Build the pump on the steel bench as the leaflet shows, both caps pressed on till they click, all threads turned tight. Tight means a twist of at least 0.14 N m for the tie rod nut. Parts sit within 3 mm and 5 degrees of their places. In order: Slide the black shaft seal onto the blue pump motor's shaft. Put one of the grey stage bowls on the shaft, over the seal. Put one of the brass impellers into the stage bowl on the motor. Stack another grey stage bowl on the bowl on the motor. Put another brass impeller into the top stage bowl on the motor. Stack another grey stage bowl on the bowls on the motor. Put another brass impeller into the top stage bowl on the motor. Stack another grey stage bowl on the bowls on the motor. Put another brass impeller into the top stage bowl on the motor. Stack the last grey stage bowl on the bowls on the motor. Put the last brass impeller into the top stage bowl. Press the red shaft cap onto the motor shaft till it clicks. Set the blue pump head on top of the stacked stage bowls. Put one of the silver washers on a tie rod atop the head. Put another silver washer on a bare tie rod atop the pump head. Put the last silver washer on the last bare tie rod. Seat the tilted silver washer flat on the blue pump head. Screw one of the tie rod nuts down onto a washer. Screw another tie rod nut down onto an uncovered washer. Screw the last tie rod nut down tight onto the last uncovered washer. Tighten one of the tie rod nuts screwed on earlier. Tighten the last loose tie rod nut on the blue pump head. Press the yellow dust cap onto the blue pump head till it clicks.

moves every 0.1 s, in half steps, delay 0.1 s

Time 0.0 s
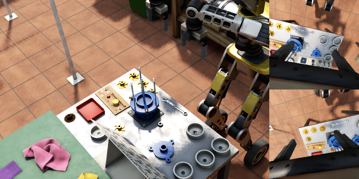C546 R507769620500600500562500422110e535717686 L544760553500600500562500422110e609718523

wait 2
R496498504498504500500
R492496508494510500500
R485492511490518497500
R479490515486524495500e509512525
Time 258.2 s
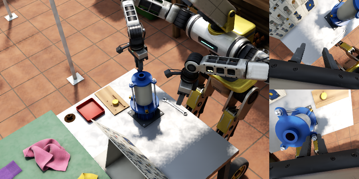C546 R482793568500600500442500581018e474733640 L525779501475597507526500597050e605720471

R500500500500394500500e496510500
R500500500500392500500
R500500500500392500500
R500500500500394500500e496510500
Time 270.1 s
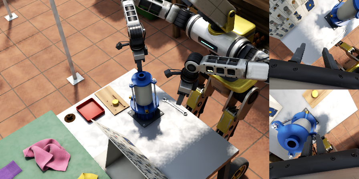C546 R482793568500600500493500600012e474733640 L525779501475597507526500597050e605720471

R500502500500608500500
R500502500500608500500e508482498
R500502500500606500500
R500500500500606500500
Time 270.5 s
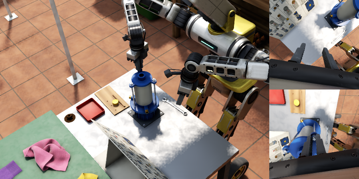C546 R482793568499600500567500574012e476729639 L525779501475597507526500597050e605720471

R500500500500582500500
R500500500500540500500
hold
hold
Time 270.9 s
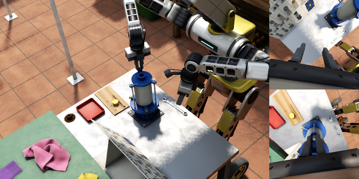C546 R482793568500600500594500535012e477727639 L525780501475597507526500597050e605720471

R500500500500500500510
R500500500500500500506
hold
hold
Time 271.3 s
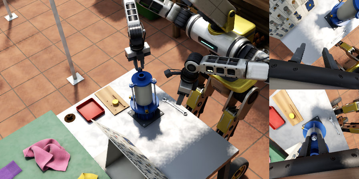C546 R482793568500600500594500535018e477727639 L525779501475597507526500597050e605720471

R500500500500492500500
R500500500500456500500e498504502
R500500500500416500500
R500500500500396500500
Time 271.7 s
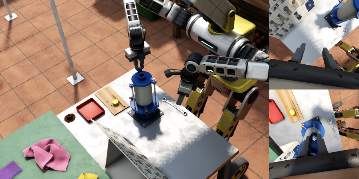C546 R482793568499600500584500555018e476727639 L525779501475597507526500597050e605720471

R500502500500392500500e494514504
R500500500500392500500
R500500500500394500500
R500500500500394500500
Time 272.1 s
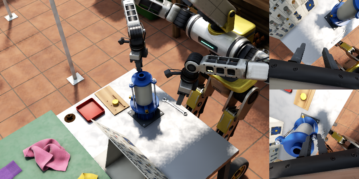C546 R482793568500600500518500598018e475731639 L525779501475597507526500597050e605720471

R500500500500394500500e494512500
R500500500500392500500
R500500500500392500500
R500502500500394500500e496510500
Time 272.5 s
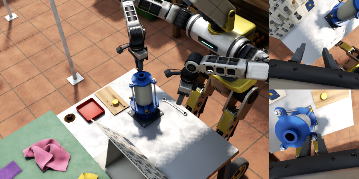C546 R482793568500600500442500581018e473734640 L525779501475597507526500597050e605720471

R500500500500394500500
R500500500500392500500
R500500500500392500500
R500500500500394500500e498508500
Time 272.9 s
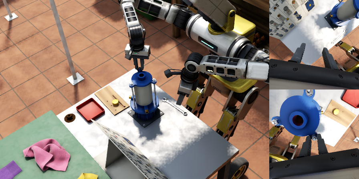C546 R482794568500600500401500514018e472737640 L525779501475597507526500597050e605720471

R500500500500394500500
R500500500500392500500
R500500500500392500500e496510500
R500500500500394500500
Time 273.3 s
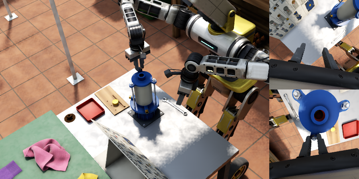C546 R482794568500600500421500438018e471739639 L525779501475597507526500597050e605720471

R500500500500394500500
R500500500500392500500e498508500
R500500500500392500500
R500500500500394500500
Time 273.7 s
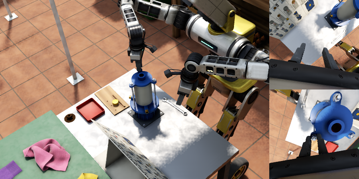C546 R482793568500600500490500401018e471742639 L525780501475597507526500597050e605720471

R500500500500394500500e498506498
R500500500500392500500
R500500500500400500500
R500500500500438500500
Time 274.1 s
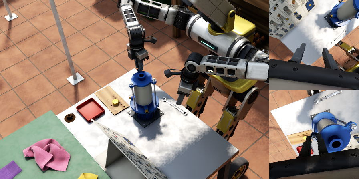C546 R482793568500600500557500418018e470743639 L525779501475597507526500597050e605720471

R500500500500478500500
hold
R500500500500500500495
hold
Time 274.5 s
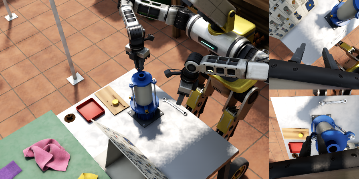C546 R482793568500600500577500436018e470745639 L525779501475597507526500597050e605720471

R500500500500500500496
hold
R500500500500508500496
R500500500500546500500
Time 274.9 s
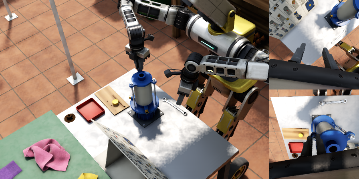C546 R482793568500600500577500436012e470745639 L525779501475597507526500597050e605720471

R500500500500584500500e504486500
R500500500500602500500
R500500500500606500500
R500500500500608500500
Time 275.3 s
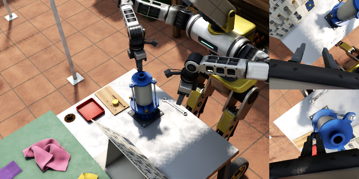C546 R482793568500600500525500403012e470743639 L525779501475597507526500597050e605720471

R500500500500608500500e504488500
R500500500500606500500
R500500500500606500500
R500500500500608500500e504488500
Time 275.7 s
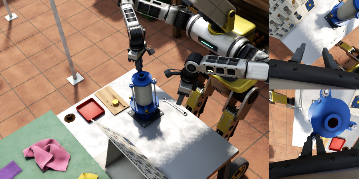C546 R481793568500600500448500415012e471741639 L525780501475597507526500597050e605720471

R500500500500608500500
R500500500500606500500
R500500500500606500500e504486500
R500500500500608500500
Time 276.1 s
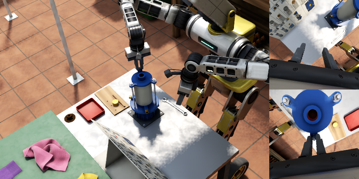C546 R481793568500600500402500478012e471739639 L525779501475597507526500597050e605720471

R500500500500608500500
R500500500500606500500e506488500
R500500500500606500500
R500500500500608500500
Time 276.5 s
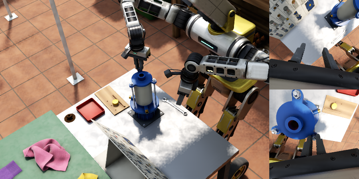C546 R481794568500600500417500556012e473736640 L525780501475597507526500597050e605720471

R500500500500608500500e506484500
R500500500500606500500
R500500500500606500500
R500500500500606500500e506484498
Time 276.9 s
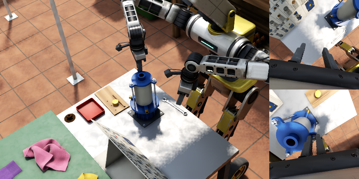C546 R482794568500600500482500598012e474733640 L525779501475597507526500597050e605720471

R500500500500606500500
R500500500500608500500
R500500500500608500500e508484498
R500500500500606500500
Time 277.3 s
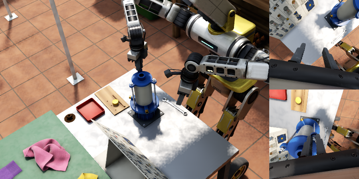C546 R481794568500600500559500581012e475730639 L525780501475597507526500597050e605720471

R500500500500600500500
R500500500500562500500
R500500500500522500500
hold
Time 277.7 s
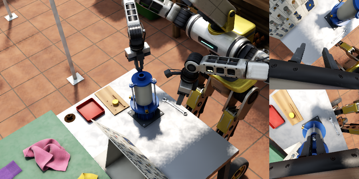C546 R481794568500600500593500536012e476727639 L525779501475597507526500597050e605720471

hold
R500500500500500500510
R500500500500500500506
hold
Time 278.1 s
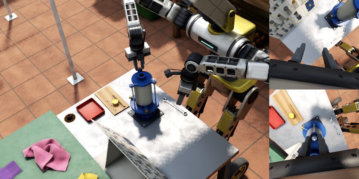C546 R482794568500600500594500535021e476727639 L525779501475597507526500597050e605720471

hold
R500500500500492500500
R500500500500454500500e500502500
R500500500500416500500
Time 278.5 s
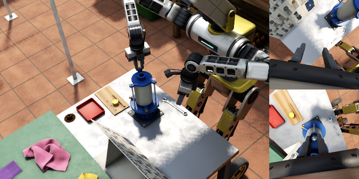C546 R482794568500600500591500541018e476727639 L525779501475597507526500597050e605720471

R500500500500398500500
R500500500500394500500
R500500500500392500500e494512502
R500500500500392500500
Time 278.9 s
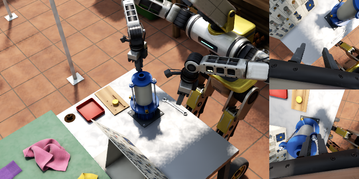C546 R482794568500600500537500593018e475731639 L525779501475597507526500597050e605720471

R500500500500392500500
R500502500500394500500
R500502500500394500500e496510502
R500500500500392500500
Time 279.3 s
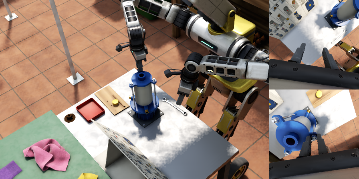C546 R482794568500600500459500591018e473734639 L525779501475597507526500597050e605720471

R500498500500392500500
R500500500500394500500
R500500500500394500500e496508502
R500500500500392500500
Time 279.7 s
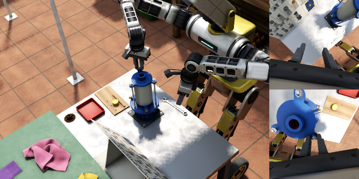C546 R482794568500600500406500534018e472737639 L525779501475597507526500597050e605720471

R500500500500392500500
R500502500500394500500e498508500
R500500500500394500500
R500498500500392500500
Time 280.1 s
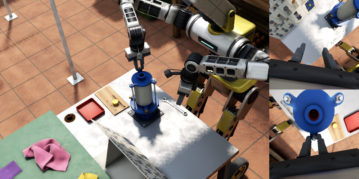C546 R481794568500600500411500455018e472739639 L525780501475597507526500597050e605720471

R500500500500392500500
R500502500500394500500e498508500
R500500500500394500500
R500498500500392500500
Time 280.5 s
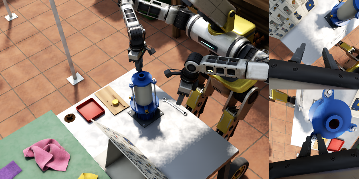C546 R482794568500600500470500405018e471741639 L525780501475597507526500597050e605720471

R500500500500392500500
R500502500500394500500e498506498
R500500500500394500500
R500500500500400500500
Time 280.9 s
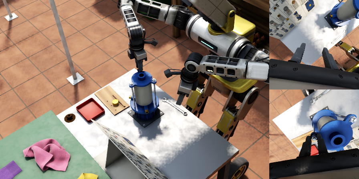C546 R482794568500600500548500412018e470743639 L525779501475597507526500597050e605720471

R500500500502438500500
R500500500502478500500
R500500500500496500500
R500500500500500500495
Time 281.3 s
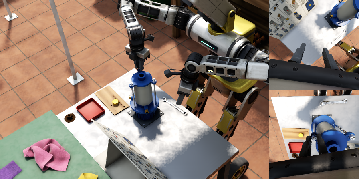C546 R482794568500600500578500437018e470745639 L525779501475597507526500597050e605720471

hold
hold
R500500500500500500496
hold
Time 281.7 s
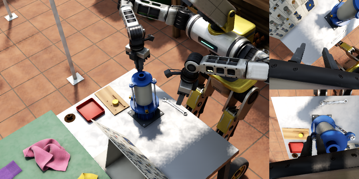C546 R482794568500600500577500437012e470745639 L525779501475597507526500597050e605720471

R500500500500500500496
R500500500500508500500
R500500500500544500500e502492502
R500500500500584500500
R500500500500604500500
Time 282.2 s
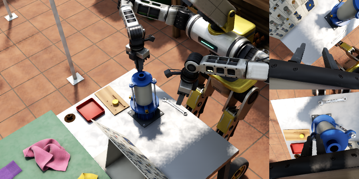C546 R482794568500600500568500427012e470744639 L525779501475597507526500597050e605720471

R500500500500608500500e504488502
R500500500500606500500
R500500500500606500500
R500500500500608500500e504488502
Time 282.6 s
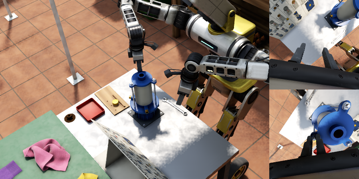C546 R482794568500600500496500400012e470742639 L525779501475597507526500597050e605720471

R500500500500608500500
R500500500500606500500
R500500500500606500500
R500500500500608500500e506486500
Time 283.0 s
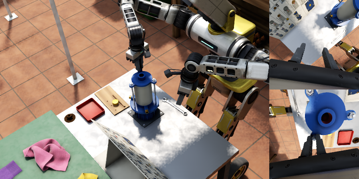C546 R482794568500600500425500434012e471740639 L525779501475597507526500597050e605720471

R500500500500608500500
R500500500500606500500
R500500500500606500500e504486500
R500500500500608500500
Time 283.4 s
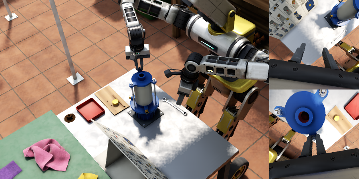C546 R482794568500600500400500508012e472738640 L525779501475597507526500597050e605720471

R500500500500608500500
R500500500500606500500e506486498
R500500500500606500500
R500500500500608500500
